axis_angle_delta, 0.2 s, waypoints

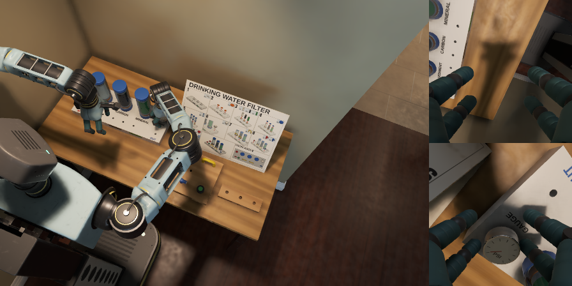R 556 -94 60, 0 0 -100, -72 69 0, 47, tips 19 -32 131, 19 32 132, -19 29 130, -19 -31 131. L 341 32 311, 0 -1 -100, -94 -33 0, 56, tips 19 36 130, 19 -36 131, -19 -36 131, -19 36 131. Base. Camera -35 -456 1322, 41 9 -91, 36 -93 8

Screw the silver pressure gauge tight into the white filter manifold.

right position: 0.8 -0.6 0.0; rotation: 0.00 0.00 1.00 30.0; gripper: 4.8; thumb: 0.0 0.0 0.0; index: 0.0 0.0 0.0; middle: 0.0 0.1 0.0; ring: 0.0 -0.1 0.0
left position: 0.0 0.0 0.0; rotation: 0.91 -0.42 0.05 0.1; gripper: 5.6; thumb: 0.0 0.1 0.0; index: 0.0 -0.1 0.0; middle: 0.0 0.0 0.0; ring: 0.0 0.0 0.0
base: 0.0 0.0 0.0
